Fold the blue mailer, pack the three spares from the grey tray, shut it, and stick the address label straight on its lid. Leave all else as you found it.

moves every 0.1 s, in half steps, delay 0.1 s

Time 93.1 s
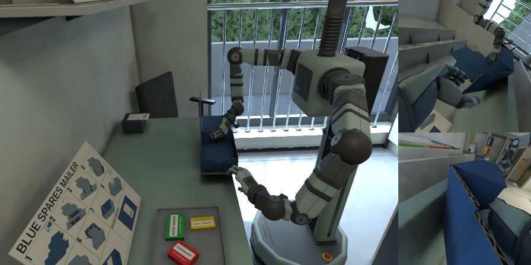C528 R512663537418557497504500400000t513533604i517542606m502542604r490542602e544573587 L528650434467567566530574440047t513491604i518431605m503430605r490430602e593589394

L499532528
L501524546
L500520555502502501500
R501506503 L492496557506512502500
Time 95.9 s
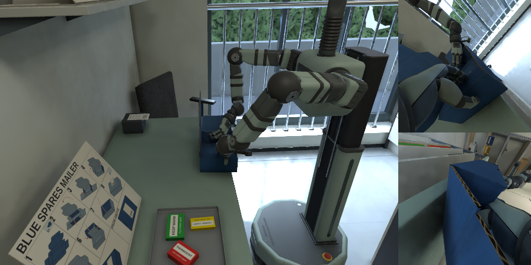C528 R512663537417556497503499400000t514532604i518542606m505542605r489541602e544574587 L521655482499597524504524403048t513491604i518430605m503429605r490430602e556560428

R500504504500498500500 L488508511488508500500t500498500i500503500m500500501r500502500
R498502503501500498500 L476516518477512499500t500495500i500505500m500500501r500505500
R498502503500500500500 L480520516474510500500i500500501m500501500
L494522506476504501500t499500500i500501500m500501499r500504500
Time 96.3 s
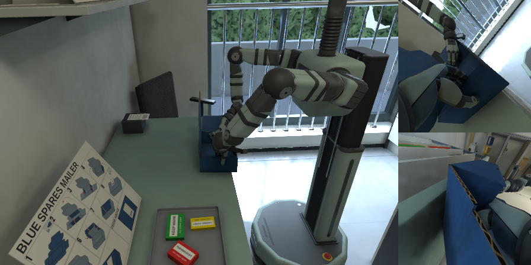C528 R511663538418557498503500400000t514532604i518542606m505542605r489541602e544573587 L518658484500599513498513401046t513489605i518432605m503429606r490433602e554559434

Rt504526487m499493496 L500522500480500501500t500493499i500503500m500502499
L502522497486500500500i500506499
L503520495493500500500t501493500m500502500
L502518497t500494500i500504500m500503500r500502500
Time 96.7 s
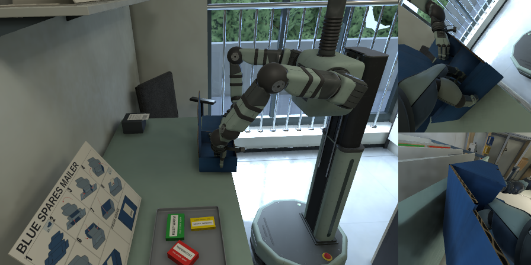C528 R511663538418557497503499400000t513532604i518542605m502542604r489541602e544573587 L517662483499600500497500400040t513485604i518435605m503431605r490435602e552557441

L500518496i500504500m500503500r500501500
L502516494t500494499i500505500m500504500
L502510494t500493499i500506500m500504500r500501500
L502506494t500492498i500506499m500504499
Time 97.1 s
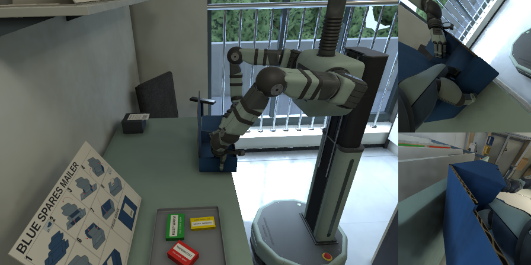C528 R511663538418557497503499400000t513532604i518542605m502542604r489541602e544573587 L517665481499600500497500400032t513481604i518438605m503434605r490436602e551560441

L502504494t500492498i500507499m500504499
L502502494t500491498i500507498m500504499r500502500
L502500494i500507499
Lt501492499i500508499m500503500
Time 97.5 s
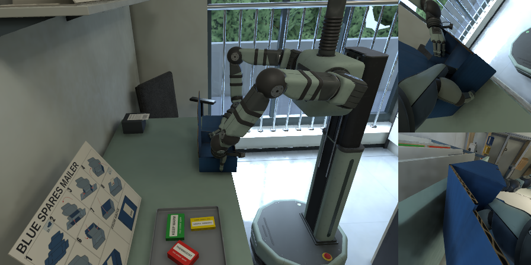C528 R511663538418557497503499400000t513532604i518542605m502542604r489541602e544573587 L517666480499600500497500400021t513475603i518442604m504439604r490438602e551561441

L501498498t501492499i499508499m500503500r500502500
Lt501491498i499508498m500504500r500502500
Rt504526487m502493495r501497499 Lt501490497i499508498m500504500r500502500
Lt501488496i500509497m500504499r500502500
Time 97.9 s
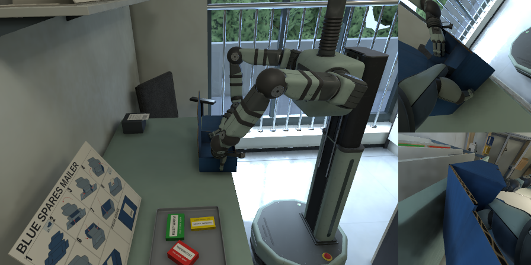C528 R511663538418557497503499400000t513532604i518542605m502542604r489541602e544573587 L517666479499600500497500400013t513471603i517447604m504443604r490440602e551561440

Lt501488496i500510497m500504499r500503499
Lt501487495i500510497
Lt501487495i500510497m500503500r500503500
Lt501487495i500509497m500503500
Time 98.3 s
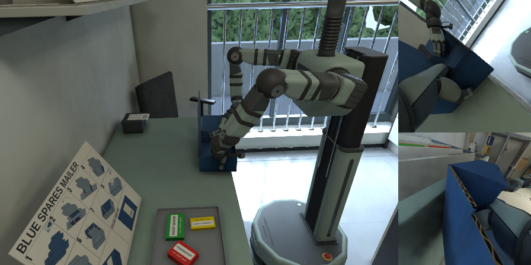C528 R511663538418557497503499400000t513532604i518542605m502542604r490541602e544573587 L517666479499600500497500400006t513467602i517450604m504448603r490443601e551561440

Lt502486494i500510496
Lt502484494i499512496m500503499r500503500
Lt502482493m500504499r500503499
Lt502481492i499513495r500503499
Lt502480491i499515494m500505498r500503499
Lt502478490i499516494m500506498
Li499517493
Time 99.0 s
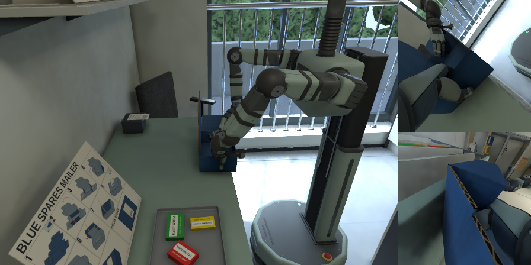C528 R511663538418557497503499400000t513532604i518542605m502542604r490541602e544573587 L517666479499600500497500400004t513467603i517450604m503449604r490448601e551561440

Lt503477489m501507498
Lr500501500
hold
Lt503482492i503514494m500505497
Lt501494498i501504499m500502499
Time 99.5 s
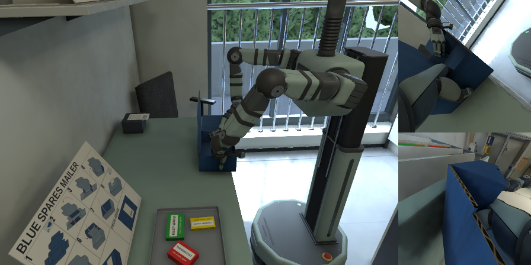C528 R511663538418557497503499400000t513532604i518542606m502542604r490541602e544573587 L517666480499600500497500400004t511467603i514451604m504450604r490449601e551561440

Lt500501500i500499500m500499500r500499500
hold
Li499499500m500499500r500498500
Lt500500499i499499500m500499500r500498500
Lt500501500i499498500m500498500r500498500
Lm500499500r500499500
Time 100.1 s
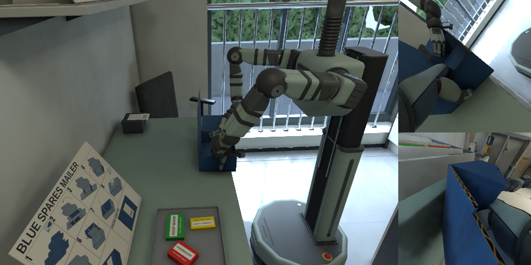C528 R511663538418557497503499400000t513532604i518542606m502542604r490541602e544573587 L517666480499600500497500400009t511470603i513449605m504448604r490447601e551561440

L500498500501500503500t500501500i500500499m500501500r500501500
R501500498500498500500 L488492500505502518500r500502500
R501500498499498497500 L475488503512502536500i500501500
R501500498t503526487i497478488m502492495 L470486502516504549500t500499499
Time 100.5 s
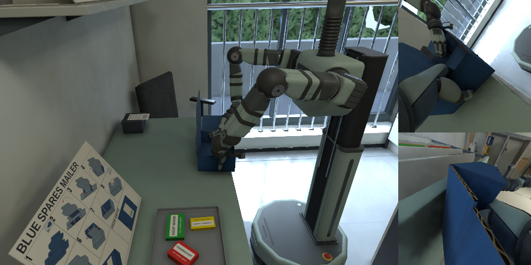C528 R511663538418558497503499400000t513532604i518542606m502541604r490541602e544572587 L515665480491600503496502400012t511472603i513448604m503447605r490447601e551560440

L468488501518504557500t500497499e512516460
L471492500517504554500
Rm501495497 L476500501514504545500t500495499
Rr500498499 L485512505509504527500t500495499r500502499
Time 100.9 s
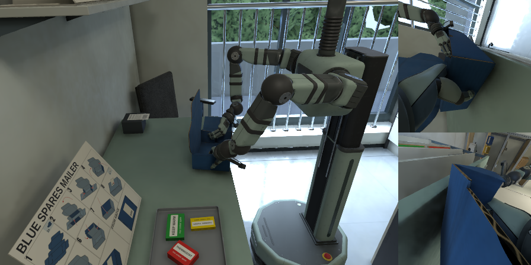C528 R511663538419558497503499400000t514531604i518542605m503540603r490539601e544572587 L507663481455588515491512401013t511474603i513448605m503447605r490447601e553563432

L496524509t500494499
L501538510
L503548507t499492498
L506546502t500490497
